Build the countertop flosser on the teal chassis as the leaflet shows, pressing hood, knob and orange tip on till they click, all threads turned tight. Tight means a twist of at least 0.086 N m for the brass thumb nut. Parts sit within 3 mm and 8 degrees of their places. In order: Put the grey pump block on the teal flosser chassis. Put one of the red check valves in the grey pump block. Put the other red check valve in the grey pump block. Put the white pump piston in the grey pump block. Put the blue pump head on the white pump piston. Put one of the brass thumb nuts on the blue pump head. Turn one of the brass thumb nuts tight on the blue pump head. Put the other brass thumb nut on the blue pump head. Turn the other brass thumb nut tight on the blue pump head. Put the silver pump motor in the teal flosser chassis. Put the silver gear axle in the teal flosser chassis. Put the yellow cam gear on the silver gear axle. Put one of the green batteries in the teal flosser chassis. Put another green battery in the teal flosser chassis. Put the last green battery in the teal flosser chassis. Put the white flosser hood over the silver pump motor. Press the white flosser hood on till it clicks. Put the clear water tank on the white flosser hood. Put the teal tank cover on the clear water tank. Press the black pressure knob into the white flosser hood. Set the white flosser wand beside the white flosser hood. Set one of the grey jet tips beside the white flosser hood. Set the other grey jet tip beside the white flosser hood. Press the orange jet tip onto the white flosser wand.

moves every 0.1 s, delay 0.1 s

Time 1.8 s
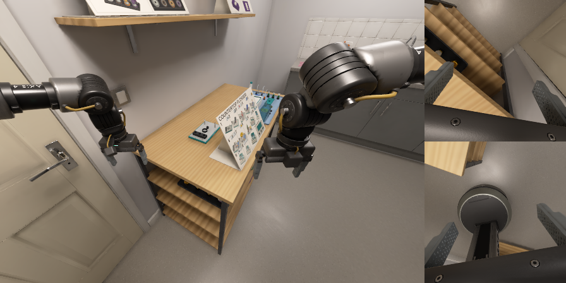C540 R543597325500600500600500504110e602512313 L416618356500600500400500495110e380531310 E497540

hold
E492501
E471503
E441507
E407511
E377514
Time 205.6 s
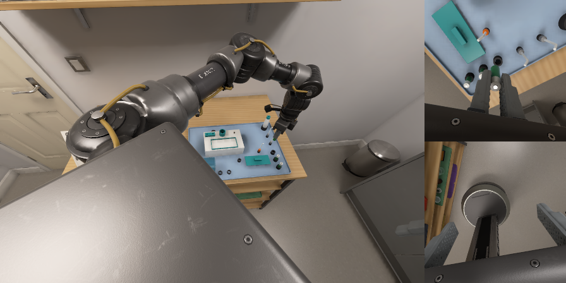C554 R598592250500600500562500421110e622508195 L572649367500600501564499577013e516557366 E552554

L443499510e448494530
L439503511500502500500e444498527
L437504512500502500500e441498523
L437504512
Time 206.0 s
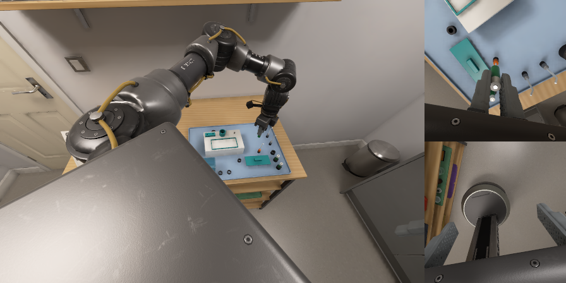C554 R598592250500600500562500421110e623508195 L552648371500600501566499576013e496555377 E552554

L436504512499502501500
L436504511499502501500
L437504511500503501500
L436504512500502500500
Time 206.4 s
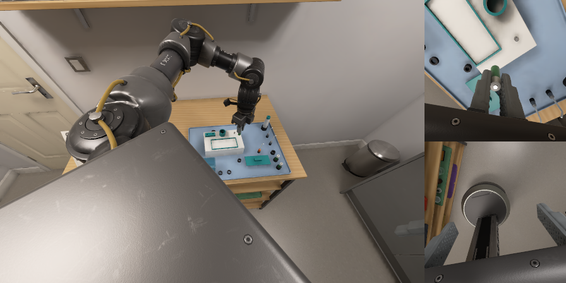C554 R598592250500600500562500421110e623508195 L528649376500600500568500574013e474555383 E552554

L436504512500502500500
L436504512500502500500
L437504511500503501500
L437504511
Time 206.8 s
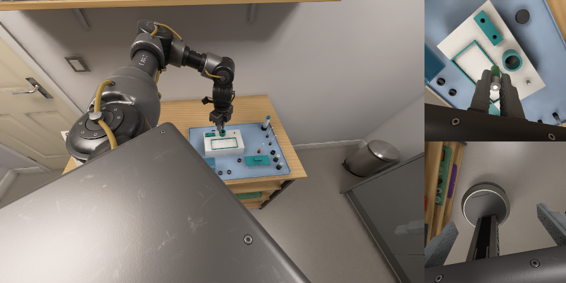C554 R598592250500600500562500421110e623508195 L504651380501600500570499572013e449556383 E552554

L438504511500502500500
L436504512500502500500
L437504512500502500500
L437504512500502501500
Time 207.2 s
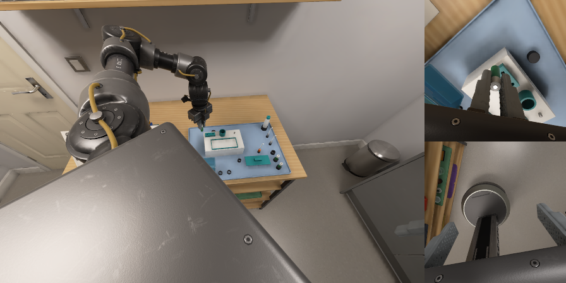C554 R598592250500600500562500421110e623508195 L480653385500600500572500569013e426557378 E552554

L438504512500502500500
L437503512500502500500
L437503512500502500500
L436504511e462504469
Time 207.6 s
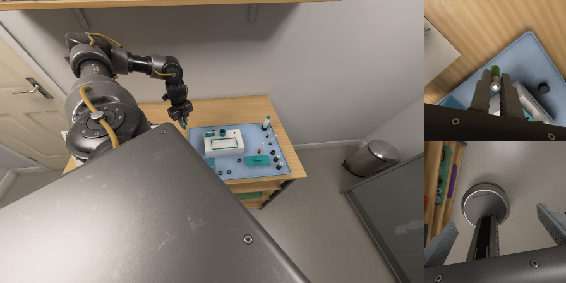C554 R598592250500600500562500421110e623508195 L457654389500600500574500567013e407557368 E552554

L437504512501502501500
L438504511501502500500
L437504512500503500500
L436504512500502500500e480502479
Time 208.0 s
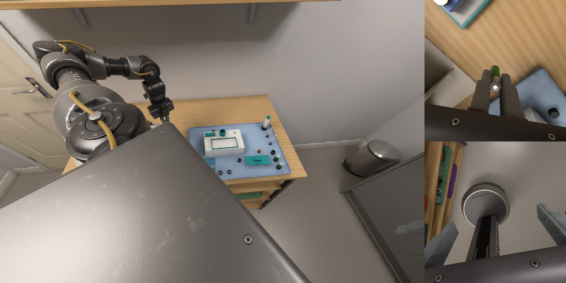C554 R599592250500600500562500421110e623508195 L433655394500600500576500565013e394558357 E552554

L437504512500502501500
L438504512501502501500
L437504512501502501500
L437503512501502500500
